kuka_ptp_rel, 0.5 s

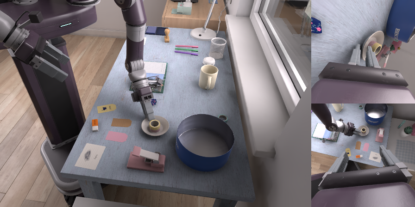R joints -6 19 17 137 117 39 2, 374 -32 315, 33 60 -73, 91 -40 8, 94. L joints 14 57 62 66 -24 -47 -94, 461 222 23, 66 -14 -74, 72 -16 67, 20. Torso joints 813. Camera 1008 -173 706, -59 45 -67, 60 80 1

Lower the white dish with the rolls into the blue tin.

R: PTP_REL {A1 -0.05, A2 -0.12, A3 0.05, A4 0.11, A5 0.12, A6 0.02, A7 -0.10}
L: PTP_REL {A1 -0.16, A2 -0.14, A3 0.03, A4 0.12, A5 0.51, A6 0.20, A7 0.16}
L: GRIP(0.0)
